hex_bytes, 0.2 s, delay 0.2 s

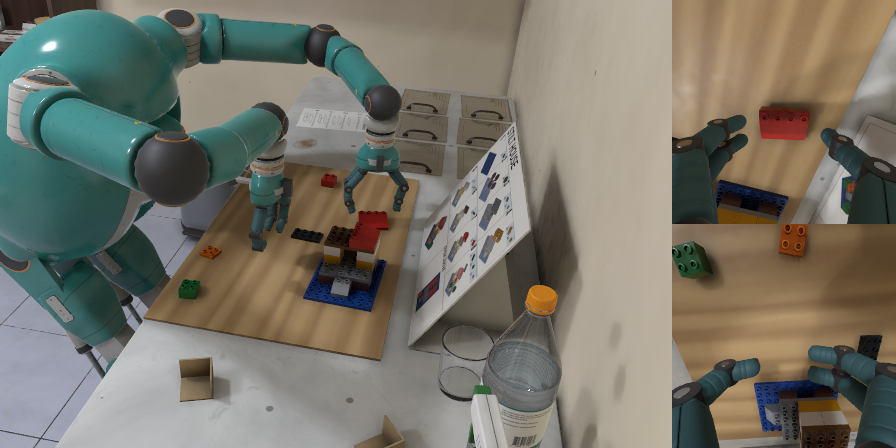R -99 659 1006, 0 100 -1, 26 1 97, 46, tips 0 -32 130, 12 31 131, -12 31 130. L 113 685 1198, 0 100 1, 100 0 3, 81, tips 0 50 146, 12 -49 146, -12 -48 147. Base. Camera 739, 2 52 85, 100 -4 0

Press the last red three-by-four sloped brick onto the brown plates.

800800800800800800A2E8008008008008008008008008007F97FA84E8087F18039508007E1801800836801800834801800800800
